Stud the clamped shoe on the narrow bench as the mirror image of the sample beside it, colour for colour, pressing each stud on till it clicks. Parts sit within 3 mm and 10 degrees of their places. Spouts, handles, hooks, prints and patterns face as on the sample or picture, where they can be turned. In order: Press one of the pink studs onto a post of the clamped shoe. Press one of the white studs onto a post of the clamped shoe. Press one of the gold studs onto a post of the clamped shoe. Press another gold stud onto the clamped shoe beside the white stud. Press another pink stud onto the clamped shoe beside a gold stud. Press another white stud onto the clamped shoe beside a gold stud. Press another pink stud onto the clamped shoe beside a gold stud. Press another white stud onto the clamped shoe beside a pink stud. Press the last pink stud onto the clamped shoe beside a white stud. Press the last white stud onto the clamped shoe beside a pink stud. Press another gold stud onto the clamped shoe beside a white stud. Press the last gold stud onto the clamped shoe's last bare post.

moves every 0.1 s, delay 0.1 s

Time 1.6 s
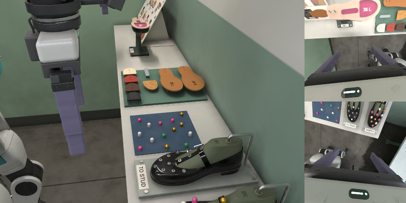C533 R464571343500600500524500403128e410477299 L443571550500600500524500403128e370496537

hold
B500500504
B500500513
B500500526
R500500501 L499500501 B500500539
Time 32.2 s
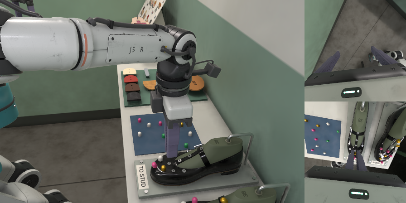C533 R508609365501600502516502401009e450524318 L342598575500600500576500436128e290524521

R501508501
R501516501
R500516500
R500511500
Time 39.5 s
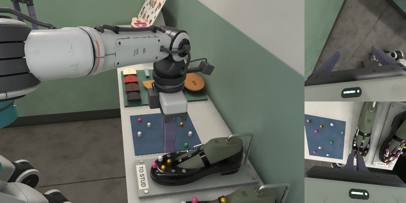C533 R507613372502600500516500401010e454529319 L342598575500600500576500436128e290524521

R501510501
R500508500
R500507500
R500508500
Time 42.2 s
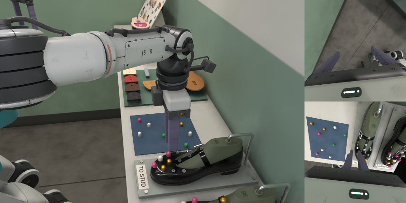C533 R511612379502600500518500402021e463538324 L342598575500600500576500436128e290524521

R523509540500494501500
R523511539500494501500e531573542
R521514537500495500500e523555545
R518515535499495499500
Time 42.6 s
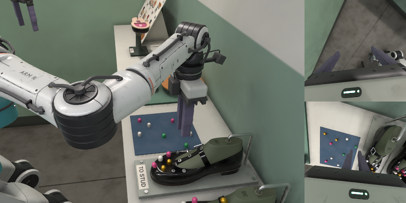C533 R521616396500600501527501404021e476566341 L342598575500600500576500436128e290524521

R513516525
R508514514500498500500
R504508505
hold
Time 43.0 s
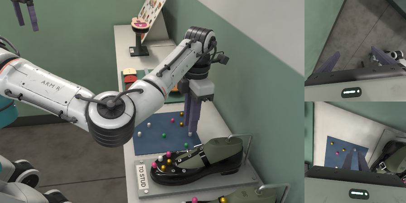C533 R526623405499600500531500405021e479573350 L342598575500600500576500436128e290524521

R500501501
hold
R500501500
R500505500
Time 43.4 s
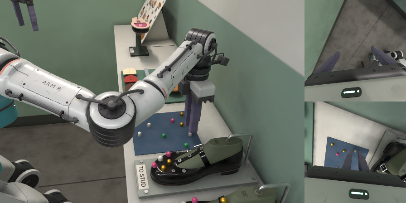C533 R526623405499600500531500405021e479573350 L342598575500600500576500436128e290524521

R500510500
R500512500
R500510500
R500505500
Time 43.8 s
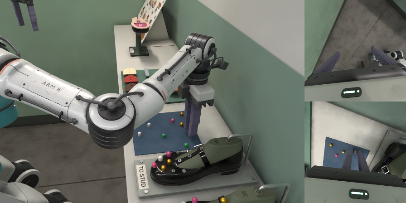C533 R526627405499600500531500405021e478574349 L342598575500600500576500436128e290524521

hold
R500500500
R500500500500500500479
hold
hold
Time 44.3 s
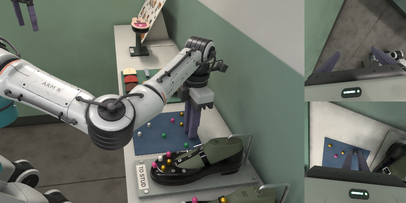C533 R526628405500600500531500405020e478574349 L342598575500600500576500436128e290524521

hold
hold
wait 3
R500492500
R500481499
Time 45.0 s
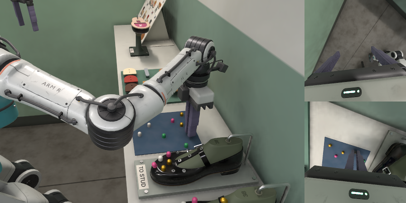C533 R526627405499600500531500405009e478573349 L342598575500600500576500436128e290524521

R498470494500500499500
R495463487
R491465475
R487474464500500500500
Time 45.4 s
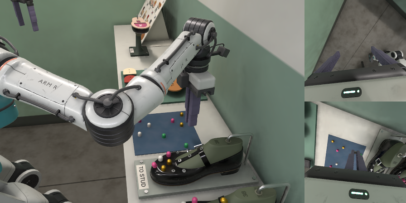C533 R524612399501600500531500405009e477567344 L342598575500600500576500436128e290524521

R485485458
R483493455500500500500e469432453
R483497454e463428462
R483499453501500500500e461442472
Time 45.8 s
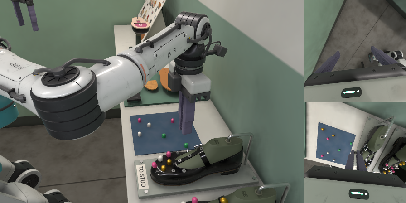C533 R517608380502600500531499405009e464541325 L342598575500600500576500436128e290524521

R484500454500500499500
R485502457
R488505468
R493507479
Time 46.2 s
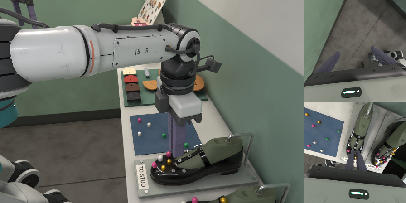C533 R510609362503600500531499405009e449527317 L342598575500600500576500436128e290524521

R497505490
R499502497
R500500500500500500500
R500500500
R500501500
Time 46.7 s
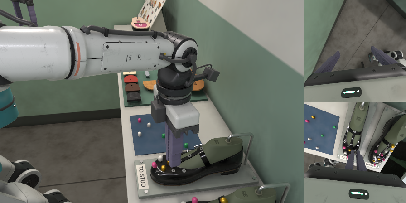C533 R509610359503600500531499405009e448526316 L342598575500600500576500436128e290524521

R500506500
R500511500
R501512500
R501510500
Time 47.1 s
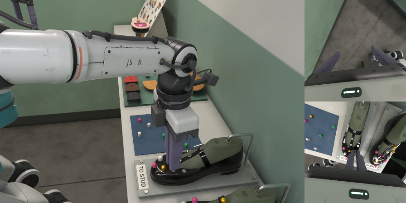C533 R509614359503600500531499405009e449527316 L342598575500600500576500436128e290524521

R500508500
R500508500
R500508500
R500511500
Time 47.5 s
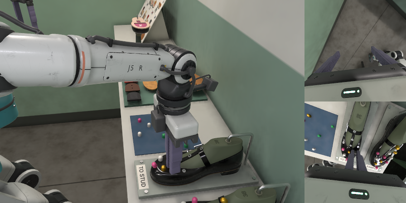C533 R510616359503600500531499405009e449527317 L342598575500600500576500436128e290524521

R500514500
R501516500
R500517500
hold
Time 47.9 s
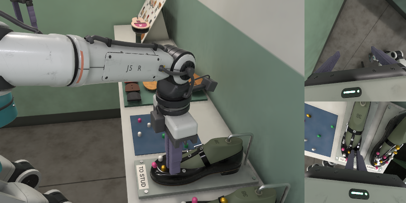C533 R510616359504600500531499405009e450527317 L342599575500600500576500436128e290524521

hold
R500509500500500501510
R500502500500500501506
R500501500
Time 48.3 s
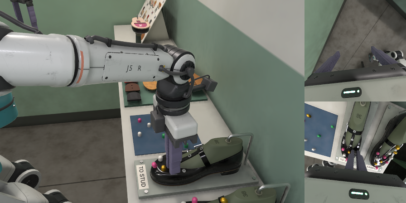C533 R510616359503600500531499405009e449527317 L342599575500600500576500436128e290524521

hold
R500500500
hold
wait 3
R500493501
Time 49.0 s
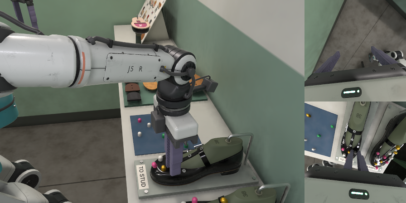C533 R509617359503600500531499405015e449527317 L342598575500600500576500436128e290524521

R500487505500500500505
R500487516500501501500
R502492529
R503498539500502500500
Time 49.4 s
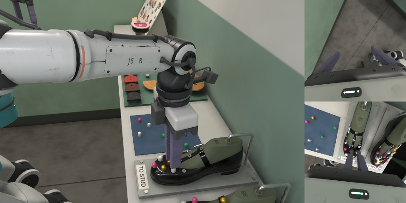C533 R510612364503600500530499405015e452529318 L342598575500600500576500436128e290524521

R503502545500503500500
R503504548500504501500
R504505549500504501500
R504506549500504501500
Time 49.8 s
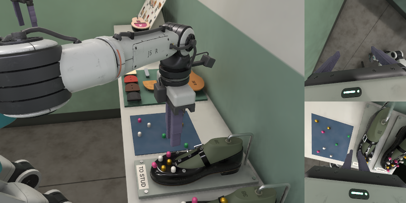C533 R511612384502600500525499403020e466544326 L342598575500600500576500436128e290524521

R503506548500504500500
R503506548501504500500e524559546
R503507549501503500500e519541548
R503511547500503500500e515523544
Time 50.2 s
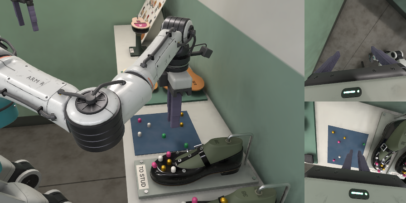C533 R513615406500600500519500402020e478569346 L342598575500600500576500436128e290524521

R502514541500502500500e511511536
R502516528500501500500e506504521
R501516515501501500500e502503509
R501510506501501500500e500502502
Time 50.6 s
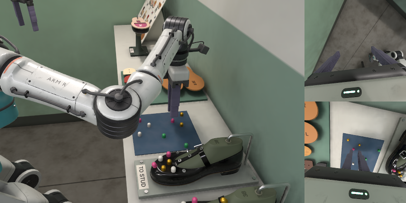C533 R514621421500600499516499401020e481573357 L342599575500600500576500436128e290524521

R500504501
hold
hold
R500505500
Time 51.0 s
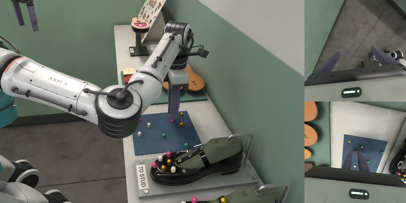C533 R514623422500600500516500401020e481573357 L342598575500600500576500436128e290524521

R500511500
R500512500
R500510500
hold
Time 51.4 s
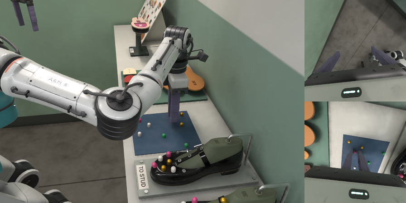C533 R514627422500600500516500401020e480574356 L342598575500600500576500436128e290524521

hold
R500500500
R500500500500500500479
hold
hold
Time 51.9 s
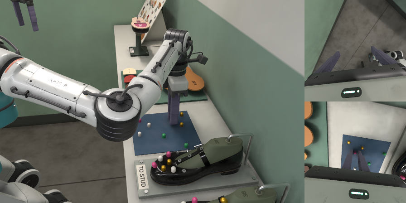C533 R514628422500600500516500401020e480574356 L342598575500600500576500436128e290524521

hold
hold
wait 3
R499492499
R499485495500500499500
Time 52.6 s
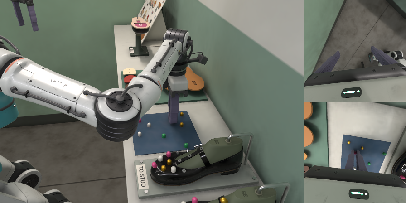C533 R514628422500600500516500401009e480574356 L342598575500600500576500436128e290524521

R499481481501500497500
R499482467501500495500
R498483458502500494500
R497485454502500492500
